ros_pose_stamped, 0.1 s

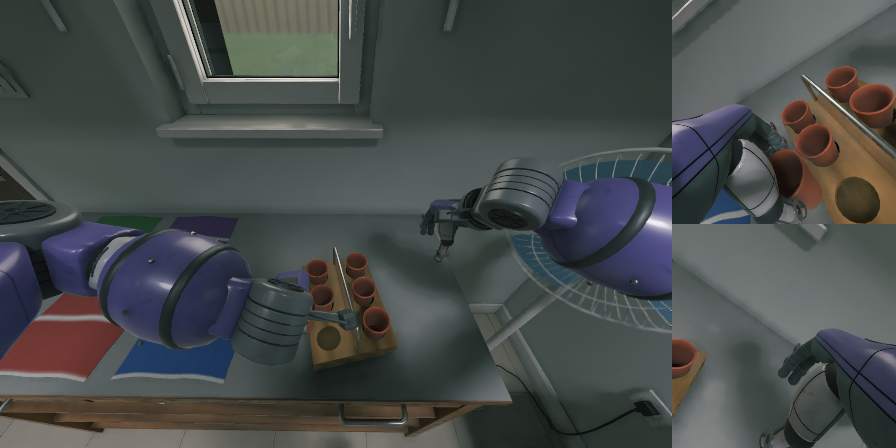R 489 -209 1003, 0 0 -100, 100 -1 0, 61, tips 15 9 124, 23 85 125, 7 85 125, -10 40 66. L 371 67 929, 0 0 -100, -99 -16 0, 47, tips 15 -14 124, 24 -76 125, 6 -76 125, -11 -43 56. Base. Head 0 42. Camera 155 0 1357, 74 0 -67, 0 -100 0
right_pose: {position: {x: 0.4888, y: -0.2092, z: 1.0029}, orientation: {x: -0.709, y: -0.705, z: 0.000, w: 0.002}}
right_gripper: {position: 0.0611}
right_thumb: {thumb_x: 0.0149, thumb_y: 0.0087, thumb_z: 0.1243}
right_index: {index_x: 0.0234, index_y: 0.0851, index_z: 0.1255}
right_middle: {middle_x: 0.0067, middle_y: 0.0846, middle_z: 0.1254}
right_ring: {ring_x: -0.0102, ring_y: 0.0404, ring_z: 0.0658}
left_pose: {position: {x: 0.3707, y: 0.0674, z: 0.9293}, orientation: {x: -0.762, y: 0.648, z: -0.001, w: 0.001}}
left_gripper: {position: 0.0473}
left_thumb: {thumb_x: 0.0150, thumb_y: -0.0136, thumb_z: 0.1243}
left_index: {index_x: 0.0238, index_y: -0.0757, index_z: 0.1255}
left_middle: {middle_x: 0.0063, middle_y: -0.0760, middle_z: 0.1253}
left_ring: {ring_x: -0.0107, ring_y: -0.0431, ring_z: 0.0558}
base: {forward: 0.0000, left: 0.0000, turn_left: 0.000}
head: {pan: 0.001, tilt: 0.734}

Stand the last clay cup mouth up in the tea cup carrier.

right_pose: {position: {x: 0.4887, y: -0.2093, z: 1.0031}, orientation: {x: -0.709, y: -0.705, z: 0.000, w: 0.002}}
right_thumb: {thumb_x: 0.0149, thumb_y: 0.0088, thumb_z: 0.1243}
right_index: {index_x: 0.0233, index_y: 0.0852, index_z: 0.1255}
right_middle: {middle_x: 0.0068, middle_y: 0.0845, middle_z: 0.1254}
right_ring: {ring_x: -0.0101, ring_y: 0.0404, ring_z: 0.0653}
left_pose: {position: {x: 0.3585, y: 0.0366, z: 0.9236}, orientation: {x: -0.770, y: 0.638, z: 0.001, w: -0.001}}
left_gripper: {position: 0.0323}
left_thumb: {thumb_x: 0.0160, thumb_y: -0.0293, thumb_z: 0.1224}
left_index: {index_x: 0.0229, index_y: -0.0671, index_z: 0.1243}
left_middle: {middle_x: 0.0063, middle_y: -0.0684, middle_z: 0.1235}
left_ring: {ring_x: -0.0108, ring_y: -0.0431, ring_z: 0.0557}
base: {forward: 0.0001, left: 0.0001, turn_left: 0.000}
